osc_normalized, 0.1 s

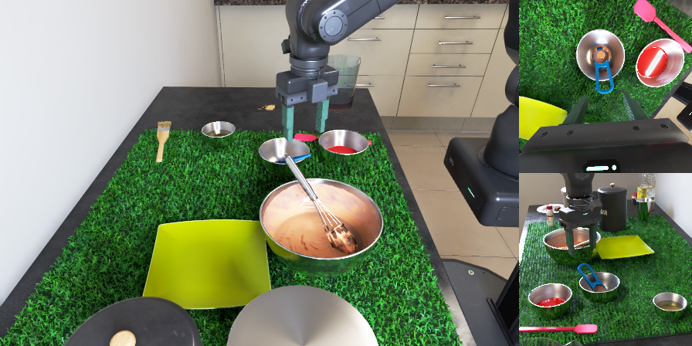R 553 79 147, 0 0 -100, -87 -50 0, 64. Camera 588 759 509, 7 -82 -57, -100 -7 -2

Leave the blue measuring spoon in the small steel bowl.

[-0.008, 0.012, 0.078, 0.000, 0.000, 0.000, -0.17]
